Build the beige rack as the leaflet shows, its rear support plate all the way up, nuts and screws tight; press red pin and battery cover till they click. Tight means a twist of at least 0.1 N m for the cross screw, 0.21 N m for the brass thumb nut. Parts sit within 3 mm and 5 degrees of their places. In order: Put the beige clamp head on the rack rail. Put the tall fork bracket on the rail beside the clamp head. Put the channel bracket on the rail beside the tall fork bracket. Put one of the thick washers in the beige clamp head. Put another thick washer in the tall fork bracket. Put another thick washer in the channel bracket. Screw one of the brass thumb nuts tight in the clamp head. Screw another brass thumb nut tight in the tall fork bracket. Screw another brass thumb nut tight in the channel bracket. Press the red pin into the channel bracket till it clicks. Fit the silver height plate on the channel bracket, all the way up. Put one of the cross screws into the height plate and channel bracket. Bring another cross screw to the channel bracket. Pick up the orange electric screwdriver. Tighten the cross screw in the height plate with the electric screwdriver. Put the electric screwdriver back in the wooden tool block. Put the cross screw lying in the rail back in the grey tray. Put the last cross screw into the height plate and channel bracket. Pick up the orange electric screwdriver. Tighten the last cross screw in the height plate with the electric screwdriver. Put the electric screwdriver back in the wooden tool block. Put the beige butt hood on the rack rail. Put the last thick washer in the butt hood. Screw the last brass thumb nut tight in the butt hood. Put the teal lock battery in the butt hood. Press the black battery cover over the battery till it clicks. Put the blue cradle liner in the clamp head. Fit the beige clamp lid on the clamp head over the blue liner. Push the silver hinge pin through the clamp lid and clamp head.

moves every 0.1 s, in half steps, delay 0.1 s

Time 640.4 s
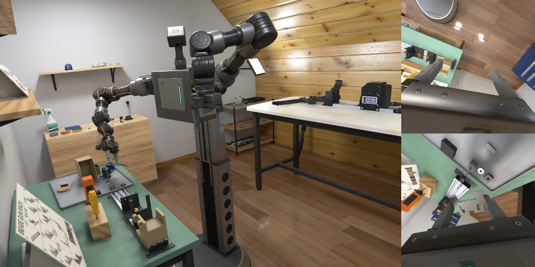C515 R368633611528578444514555583067e334549703 L502564489500600500567500426110e556483518

R527488439461440537500
R527494439460442539500
R526496438460442539500e495514455
R527496439459444541500
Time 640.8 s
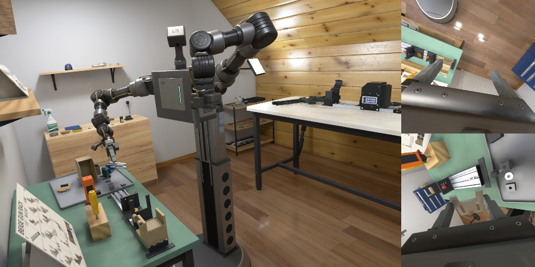C515 R373630599533571437468571563067e333553696 L502564489500600500567500426110e556483518

R526494441457448540500
R528496442456448541500
R525494440455450543500
R526496441454452545500
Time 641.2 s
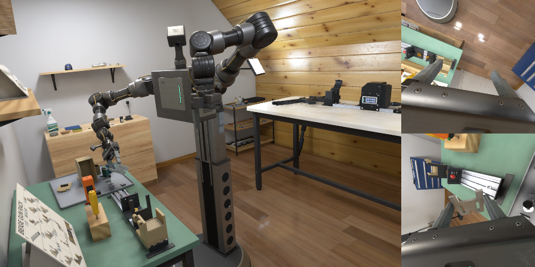C515 R378629587539562432432569524067e333556687 L502564489500600500567500426110e556483518

R527494439453454546500e504520451
R526494441453456546500e505518449
R526494441450456547500e507518446
R526496446452460544500
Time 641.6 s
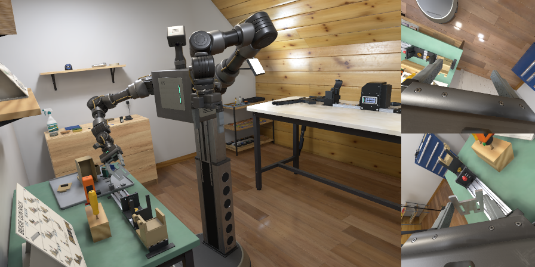C515 R383629575544553427413546482067e333560677 L502564489500600500567500426110e556483518

R522496448456466541500
R519496458464472536500
R515498467471480529500
R510498480480486518500
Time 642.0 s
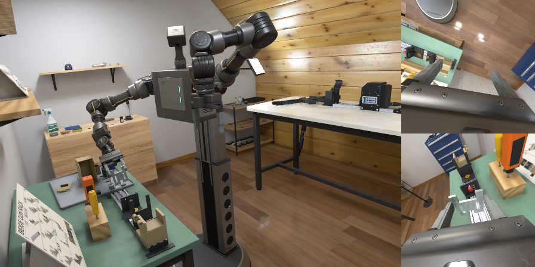C515 R387628566548545425413515454067e335564669 L502564489500600500567500426110e556483518

R503500490490494508500
R501498498
hold
hold
